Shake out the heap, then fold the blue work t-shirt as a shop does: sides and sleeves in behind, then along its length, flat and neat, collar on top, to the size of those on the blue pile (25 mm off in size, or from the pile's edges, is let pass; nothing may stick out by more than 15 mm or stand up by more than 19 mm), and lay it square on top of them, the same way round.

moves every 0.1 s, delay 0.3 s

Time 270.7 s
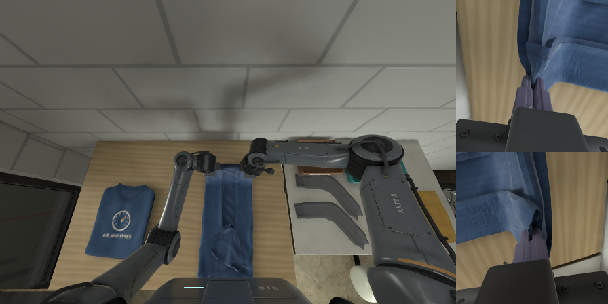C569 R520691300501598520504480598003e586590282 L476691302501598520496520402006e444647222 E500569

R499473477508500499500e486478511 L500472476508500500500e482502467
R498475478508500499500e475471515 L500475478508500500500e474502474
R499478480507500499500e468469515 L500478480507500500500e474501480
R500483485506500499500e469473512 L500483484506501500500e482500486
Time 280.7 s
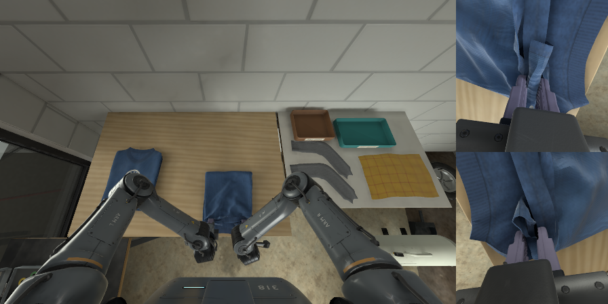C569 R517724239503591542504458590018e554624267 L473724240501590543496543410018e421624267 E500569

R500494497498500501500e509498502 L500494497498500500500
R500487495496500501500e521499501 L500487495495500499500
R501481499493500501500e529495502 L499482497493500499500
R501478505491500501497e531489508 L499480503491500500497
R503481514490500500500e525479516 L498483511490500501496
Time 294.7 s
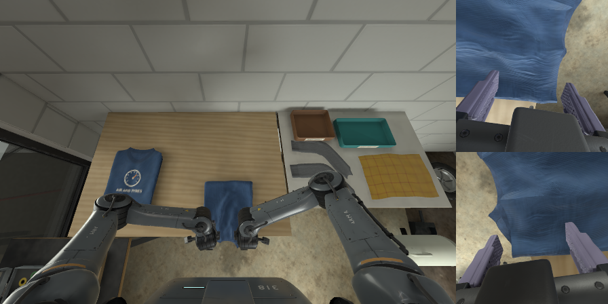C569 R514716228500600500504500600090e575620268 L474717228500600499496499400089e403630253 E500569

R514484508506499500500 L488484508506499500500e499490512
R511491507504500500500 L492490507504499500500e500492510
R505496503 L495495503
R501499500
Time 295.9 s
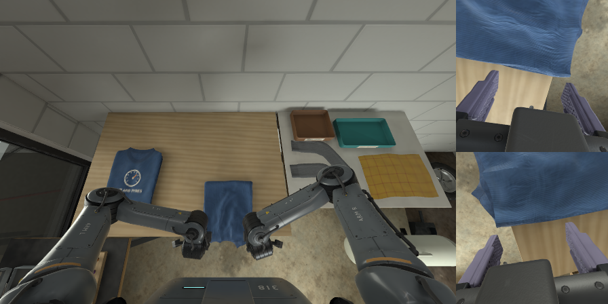C568 R523704233500599514502486599090e578616270 L467705233500599513498513401089e401626257 E500569

B441500500
B440500501
R501500500 B442501501
B447501500
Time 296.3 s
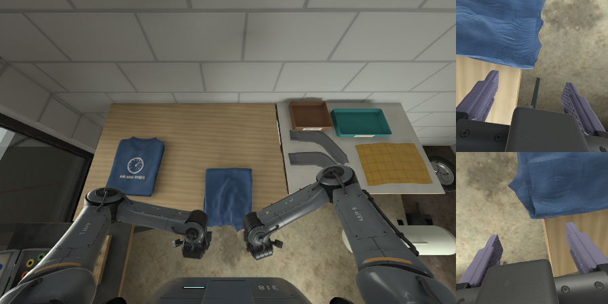C569 R523704232500599513502487599090e578616270 L467705233500599513498513401089e401625257 E500569

B457500500
B468500500
B481500500
hold
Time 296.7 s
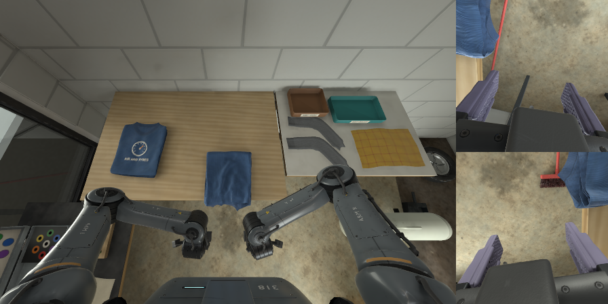C569 R523704232500599513502487599090e578616271 L467705232500599513498513401089e401625257 E500569

hold
hold
hold
hold
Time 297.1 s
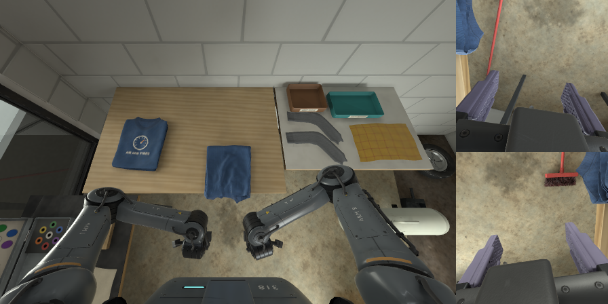C569 R523704233500599514502486599090e578616270 L467705233500599513498513401089e401625257 E500569

hold
R500514506 L500513506
R500527512 L500527512
R500531515500499500500 L500531516e495490509
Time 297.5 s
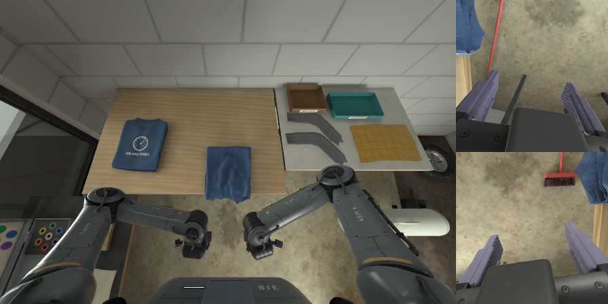C569 R523704233500599513502487599090e578616270 L467705233500599513498513401089e401625257 E500569

R499531516e508502495 L501531516501499499500e502491511
R500531515e509506491 L501531516e505494509
R501529513500499500500e508508490 L500529514e507498507
R500518509e505505493 L500517509e505499504
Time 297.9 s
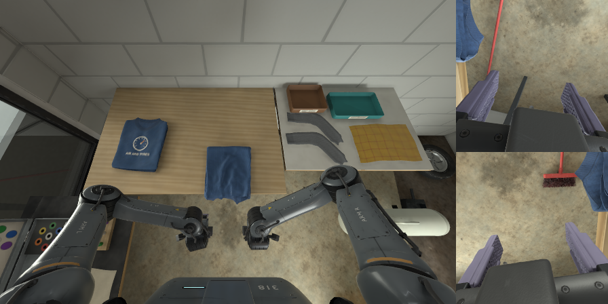C569 R523717239501599514502486599090e582616269 L467717239500599514499514401089e399622260 E500569

L500505503
L500500500500500500500
hold
hold
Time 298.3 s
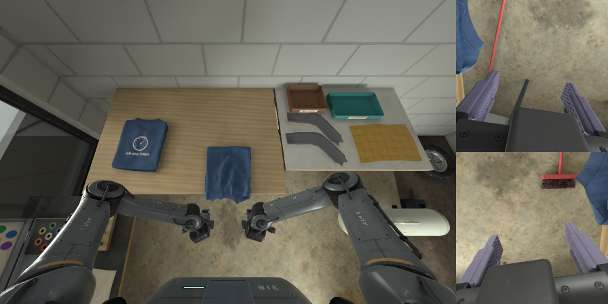C569 R523726242501599513501487599090e584619266 L467726243500599514499514401089e401621262 E500569

hold
L501500499e489508484
Le480515468
Le478515463
L499500501e481513463
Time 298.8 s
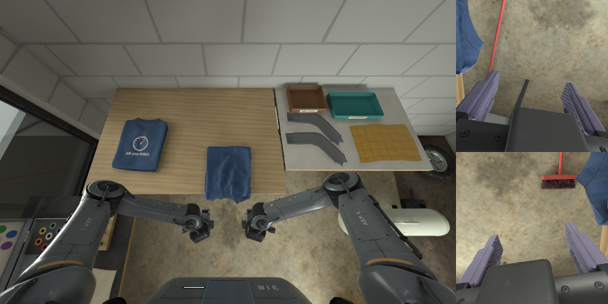C569 R523726242500599514501486599090e584619266 L467725243500599514499514401089e399623259 E500569

Le484512463
Le487511464
Le490509465
Le493508465
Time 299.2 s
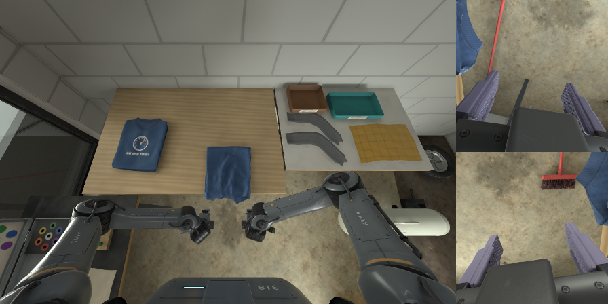C569 R523725242500599514501486599090e584619266 L467726243500599514499514401089e391629242 E500569

Le495507466
Le497506468
Le498505469
Le500505470
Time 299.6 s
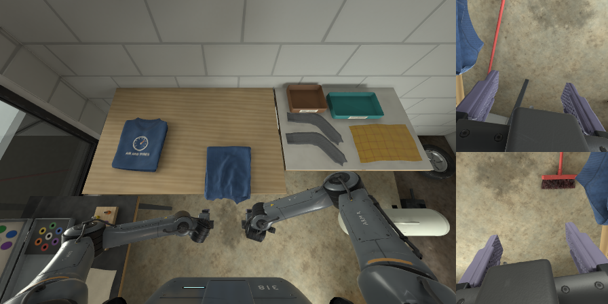C569 R523725242500599514501486599090e584619266 L467726243500599514499514401089e387633227 E500569

Le502505470
Le504504471
Le506504473
Le508504474
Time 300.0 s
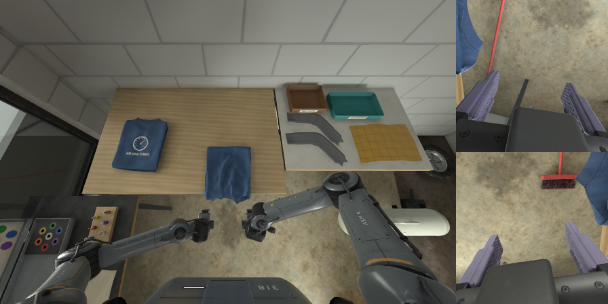C569 R523725242500599513501487599090e584619266 L467726243500599514499514401089e387636212 E500569

Le509503474
L500500500e508502480
Le504501491
hold
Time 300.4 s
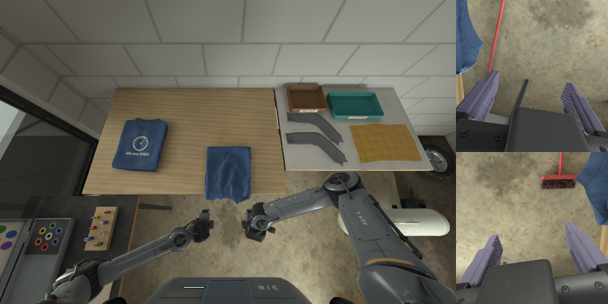C569 R523725242500599513501487599090e584619266 L467725243500599513499513401089e391637199 E500569

hold
hold
hold
R499500499e511507488
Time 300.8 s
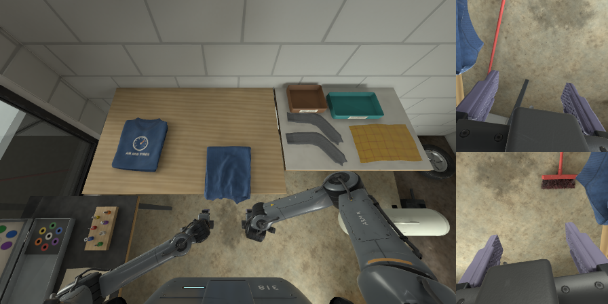C569 R523725242500599514501486599090e584619266 L467726243500599514499514401089e392638197 E500569

Re524515473
Re528517465
Re525516464 L500500500
R500500501e522514463
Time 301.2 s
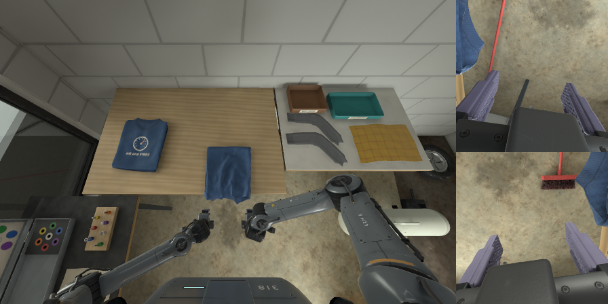C569 R522726242500599513501487599090e589622260 L467726243500599514499514401089e392638197 E500569

Re519513463
Re516511464
Re513510465
R499499502501500501500e514512454
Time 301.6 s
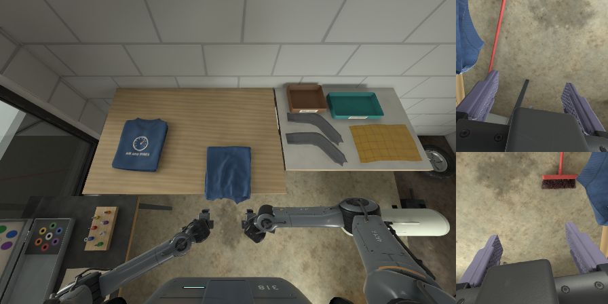C569 R523726242501599513501487599090e598629244 L467726243500599514499514401089e392638197 E500569

R502501497e510509459
Re505507467
Re503506468
Re501505469
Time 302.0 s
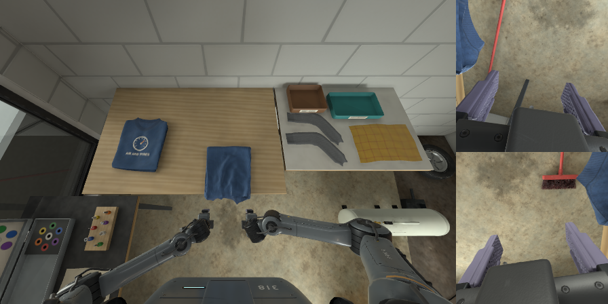C569 R523726242500599513501487599090e602633228 L467726242500599514499514401089e392638197 E500569

Re499505470
Re497505471
Re495504472
Re494504473
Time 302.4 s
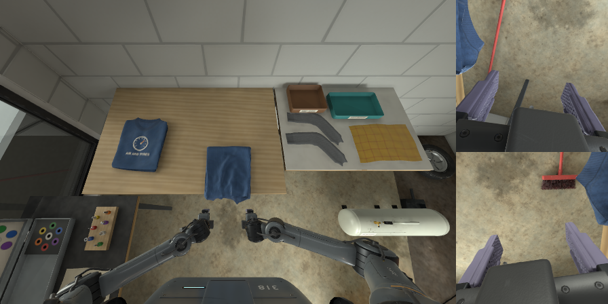C569 R523726242500599513501487599090e603636213 L467726243500599514499514401089e392638197 E500569

Re494503478
hold
hold
R501500501
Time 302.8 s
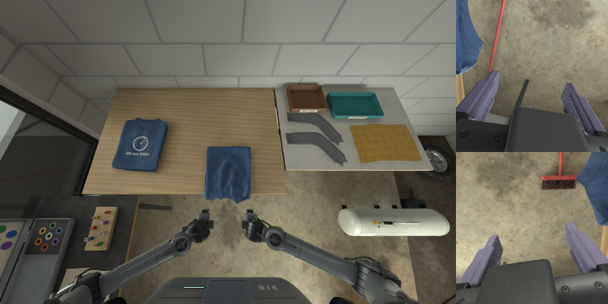C569 R523725242500599513501487599090e600637201 L467725243500599514499514401089e392638197 E500569

hold
hold
R499500501503500500500 L501500500503500500500
R499501501507500500500 L501501501507500500500
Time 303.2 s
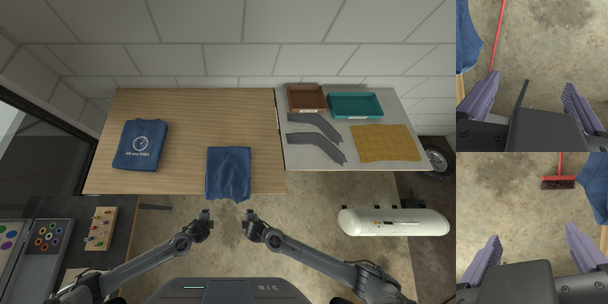C569 R523726242500599514501486599090e600637201 L467726243500599514499514401089e392638197 E500569

R499502503511500500500e505496534 L501502503511500500500
R500504503514500500500e497500535 L500503503514500500500e499501528
R501504502516500500500e488504532 L499504502516499500500
R501503502517500500500 L499504502517499500500
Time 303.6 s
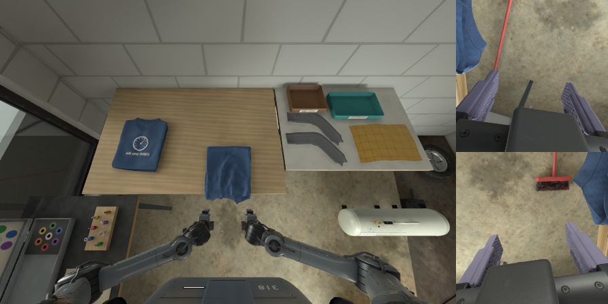C569 R522726243500597524501476597090e602636210 L468726243501597524499524403089e389637206 E500569

R501503503518501499500 L499503504518500500500
R501503504519501500500 L499502504519500501500
R500503503519500500500e475513487 L499502503519500501500
R501502503518500499500e478513475 L501502503518500500500
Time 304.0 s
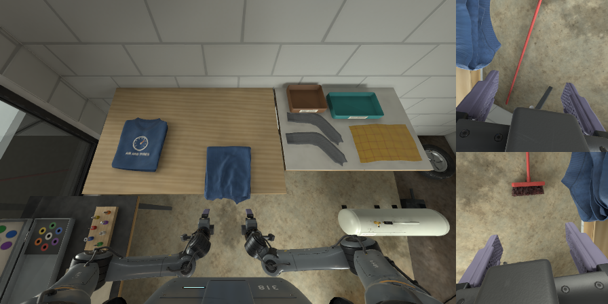C569 R523728244500588547501453588090e595639221 L468728245501588548499548412089e394640213 E500569

R500501502515501500500 L500502502514499500500e516507478
R500501501508501500500 L500501501507499500500e508502469
L500500500502500500500e502498468
Le500497469
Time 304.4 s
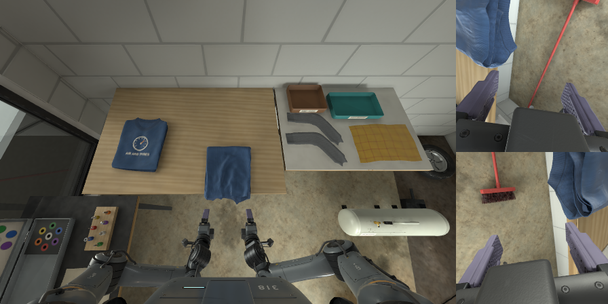C569 R523728246500573569501431573090e585644214 L467728246501573569499569427089e402643207 E500569

Le502496469
Le505496469
Le507495469
Le509494469
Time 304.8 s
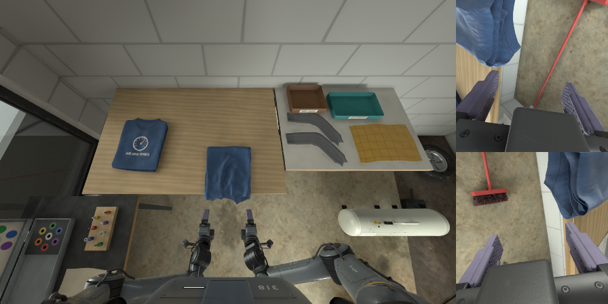C569 R523729246501571570501430571090e584645214 L467728246501572570499570428089e403642193 E500569

Le511494470
Le513493471
Le515493471
Le518492472
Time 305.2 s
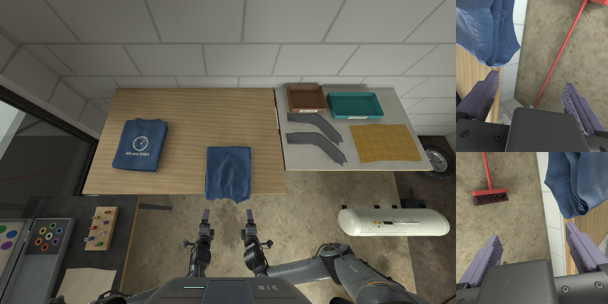C569 R523729246501571570501430571090e584644214 L467729246501572570499570428089e407640179 E500569

Le520491473
L500500500e522491474
Le524491476
Le526490478
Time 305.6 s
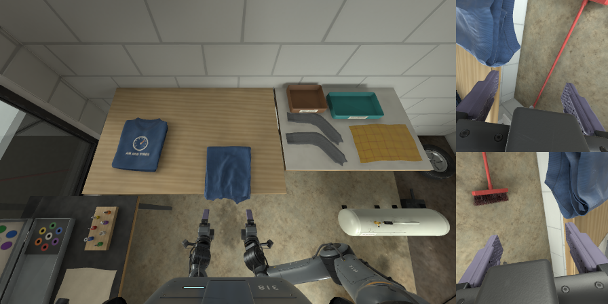C569 R523729246501571570501430571090e584644214 L467729246501572570499570428089e414636167 E500569

Le527489480
Le529489482
Re504500488 Le521492488
Re507499476
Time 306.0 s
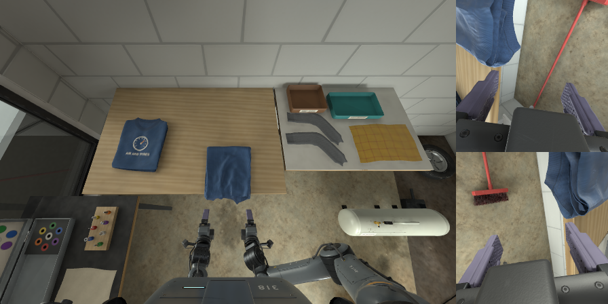C569 R523729246501571570501430571090e584645214 L467729246501572570499570428089e425632157 E500569

Re506498471
Re504498470
Re503497469 L500500500
R500499500e501497469
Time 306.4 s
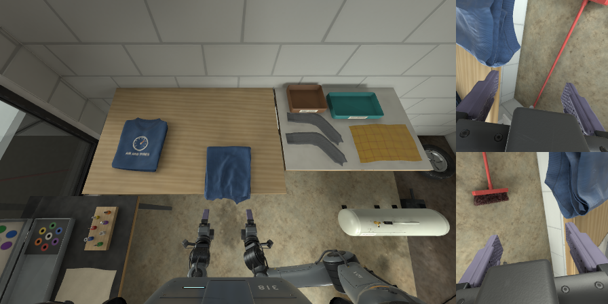C569 R523729246501572570501430572090e586644205 L467729246501572570500570428089e430630153 E500569

Re499496469
Re496495469
Re494494470
Re492494470
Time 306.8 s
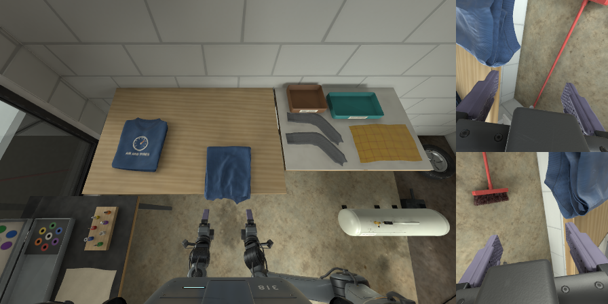C569 R523728246501572570501430572090e586643191 L467728246501572570500570428089e430630153 E500569

Re490494470
Re488493470
Re486492471
Re484492472
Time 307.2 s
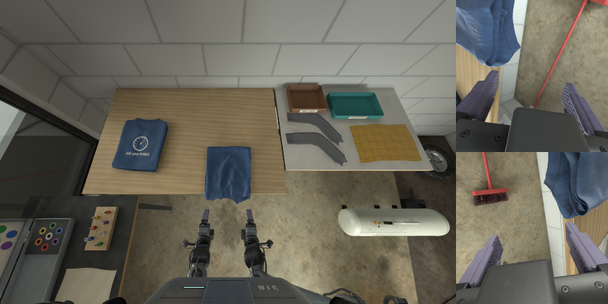C569 R523729246501572570501430572090e582640178 L467729246501572570500570428089e430630153 E500569

Re482491473
Re480491474
R500501501504500500500e481493482 L500501501504500501500
R500502503512500500500e486499494 L499502503512500501500
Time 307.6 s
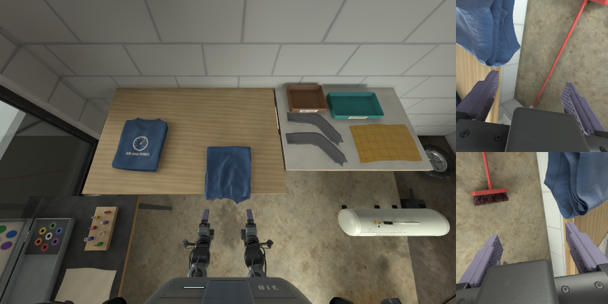C569 R523728246501571570501430571090e575637166 L467728246501572570500570428089e430630153 E500569

R500502504517500500500 L500502505517500500500
R500502505518500500500 L500502505518500500500
R500502506518500500500 L500501506518500500500
R501502507518500500500 L500502507518500500500
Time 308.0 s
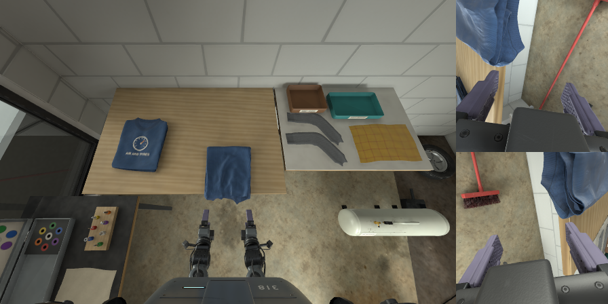C569 R523729247501560580501420560090e568636162 L467729247500560580499580440089e431631155 E500569

R500502508518500500500 L500502508518500500500
R500502509518500500500 L500502508518500500500
R500501508518500500500 L499502508518500500500
R500501507516500500500 L500502507516500500500
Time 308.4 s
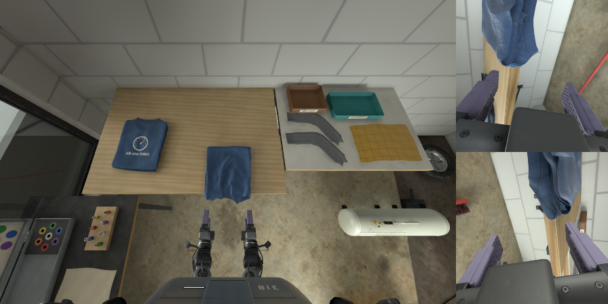C569 R523730250501536593500407536090e558640168 L467730250501536593499593464089e437636162 E500569

R499501505512500500500 L500501506513500500500
R498501502507500500500 L500501504510500500500
L501501502506500500500
hold
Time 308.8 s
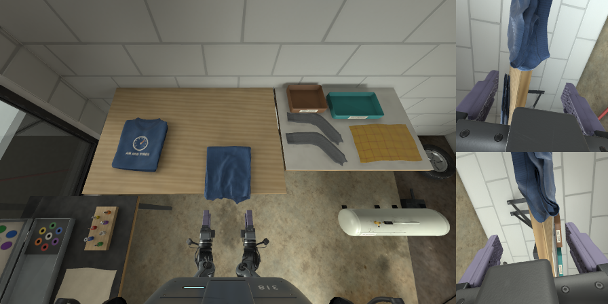C569 R523731253501513599500401513090e541644180 L467731253501512599500599488089e447642175 E500569

hold
hold
hold
hold
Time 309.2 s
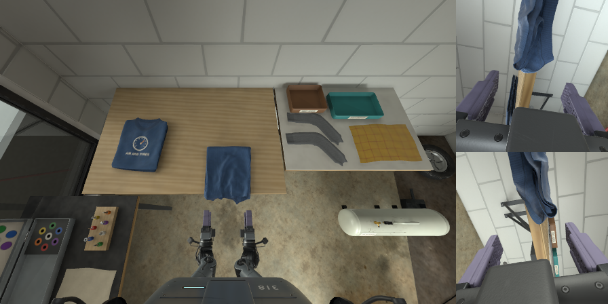C569 R523731253501511599500401511090e539644183 L467731254501507600500600493089e450643180 E500569

R500499506501499500500 L501500506
R499497513 L502501512
R498495521502500500500 L503501520e500502508
R498495525502500500500 L503502524e500502509
R498497527502500500500 L501501525
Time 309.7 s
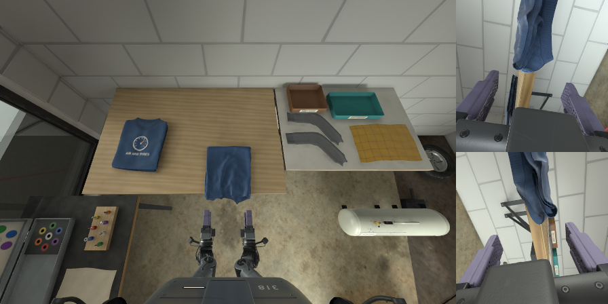C569 R523730255500510600500400510090e540644183 L468731255501507600500600493089e450643181 E500569

R499498526 L501500526
R499499526 L500500526
R500500525 L500501524
R500501520 L500500518
